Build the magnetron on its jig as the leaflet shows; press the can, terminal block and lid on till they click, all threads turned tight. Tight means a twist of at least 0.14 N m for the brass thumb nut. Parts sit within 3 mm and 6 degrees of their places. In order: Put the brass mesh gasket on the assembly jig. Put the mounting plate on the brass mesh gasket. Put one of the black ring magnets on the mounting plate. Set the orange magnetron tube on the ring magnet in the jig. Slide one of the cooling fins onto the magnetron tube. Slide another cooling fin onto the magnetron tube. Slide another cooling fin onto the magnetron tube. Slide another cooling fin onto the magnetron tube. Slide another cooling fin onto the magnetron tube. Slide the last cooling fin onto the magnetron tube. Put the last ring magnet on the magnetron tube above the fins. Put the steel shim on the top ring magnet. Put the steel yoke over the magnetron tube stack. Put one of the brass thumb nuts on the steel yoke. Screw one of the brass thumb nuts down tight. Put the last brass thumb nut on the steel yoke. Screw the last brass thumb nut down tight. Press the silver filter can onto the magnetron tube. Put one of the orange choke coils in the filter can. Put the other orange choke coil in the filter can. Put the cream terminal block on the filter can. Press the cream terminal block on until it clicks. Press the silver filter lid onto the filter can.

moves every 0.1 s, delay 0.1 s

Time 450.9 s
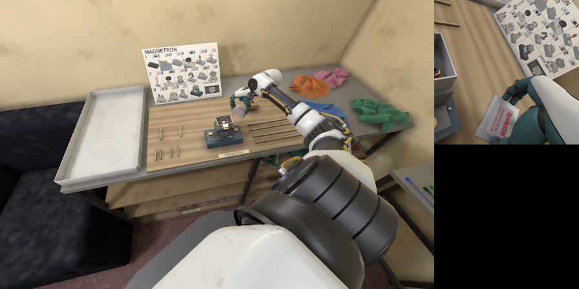C553 R530635412500600501419500559059t515511624i524585625m506586625r490542556l478542551e581586325 E459553

R483464477499479501500
R483465478500479500500
R483465478500479500500
R482464478500479500500
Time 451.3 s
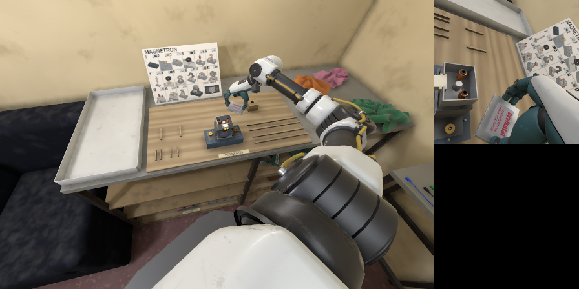C553 R524622404500600500406500533059t515511624i524585625m506586625r490542556l478542551e585577327 E459553

R483464478499480501500
R483464478500479501500
R483465478500479500500
R482467477500479500500
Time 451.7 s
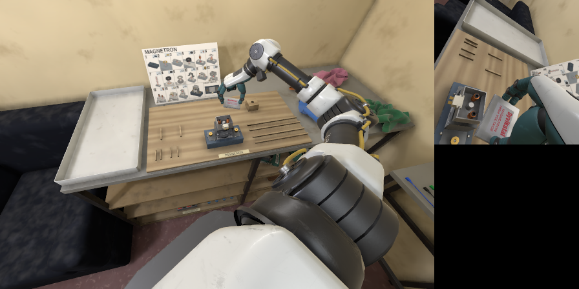C553 R517609395500600501400500505059t515511624i524585625m506586625r490542556l478542551e583574330 E459553

R482476477499480500500
R484489479499481500500
R489515485499486500500
R494537492500493500500
